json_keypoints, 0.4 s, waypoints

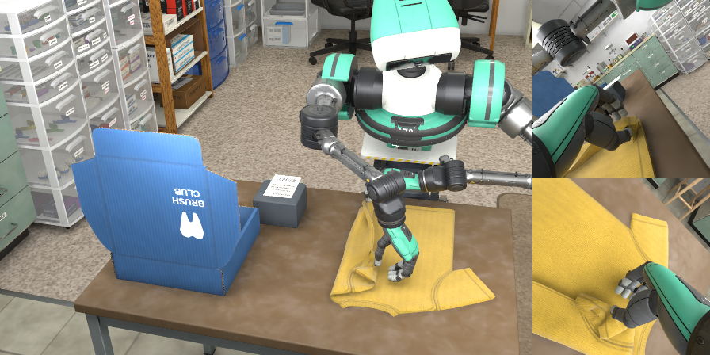R 647 9 32, -2 -45 -89, -1 89 -45, 21, tips 15 29 124, 21 64 125, 4 65 125, -12 65 122, -27 67 109. L 360 -55 34, 0 -57 -82, 0 82 -57, 21, tips 15 -28 124, 21 -65 125, 4 -65 126, -13 -65 122, -28 -67 109. Base. Camera 1815 121 926, -83 -28 -49, -29 96 -5
{"right": {"points": [650.0, 62.7, 139.8, 647.5, -9.3, 41.6, 646.9, 27.4, 23.3], "thumb": [15.1, 28.6, 124.2], "index": [21.0, 64.4, 124.9], "middle": [4.1, 64.8, 125.1], "ring": [-12.4, 64.8, 121.7], "little": [-27.3, 67.1, 108.8]}, "left": {"points": [360.0, 14.3, 132.7, 359.8, -37.7, 22.6, 359.7, -71.4, 46.2], "thumb": [15.4, -28.5, 124.2], "index": [20.9, -64.6, 125.4], "middle": [4.2, -64.6, 125.6], "ring": [-12.7, -65.0, 121.7], "little": [-27.6, -66.6, 109.4]}, "base": [0.0, 0.0, 0.000]}

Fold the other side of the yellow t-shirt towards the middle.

{"right": {"points": [649.5, 82.8, 177.9, 647.5, 33.3, 66.8, 647.0, 72.2, 56.7], "thumb": [15.1, 29.6, 124.2], "index": [21.0, 64.8, 124.8], "middle": [3.9, 65.5, 124.7], "ring": [-12.4, 64.9, 121.7], "little": [-27.2, 67.2, 108.8]}, "left": {"points": [359.6, 30.8, 177.9, 359.8, 9.4, 58.1, 359.7, -29.2, 72.0], "thumb": [15.0, -28.4, 124.0], "index": [20.3, -65.1, 125.8], "middle": [4.2, -64.5, 125.6], "ring": [-12.7, -65.1, 121.7], "little": [-27.5, -66.1, 109.4]}}
